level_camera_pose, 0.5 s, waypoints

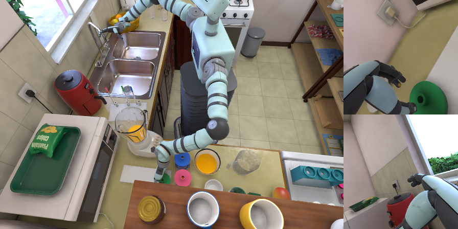R -437 752 1063, 13 19 -97, -92 -35 -19, 81, tips 13 -31 89, 18 110 90, 3 110 91. L -108 1024 223, 7 100 -3, 36 0 93, 41, tips 12 -13 104, 20 -66 105, 5 -66 105. Base. Camera 2026, -4 85 52, 100 5 0
R391688516513519403408465481081t500500500i500500500m500500500 L473756306507600497536500593041t500500500i500500500m500500500 B500500500

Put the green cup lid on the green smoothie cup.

Rt500501500m500501501 L474771305507600497535500594041
